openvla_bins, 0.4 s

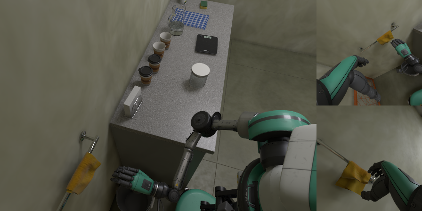R -160 309 827, -89 0 45, -36 -62 -70, 60, tips 15 9 124, 21 84 125, 4 84 125, -13 85 122, -28 87 109. L 28 361 505, -4 58 81, 98 18 -9, 96, tips 15 12 123, 21 -106 124, 4 -106 125, -13 -107 122, -28 -104 102. Camera 1950, 4 -58 -81

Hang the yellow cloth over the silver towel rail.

done
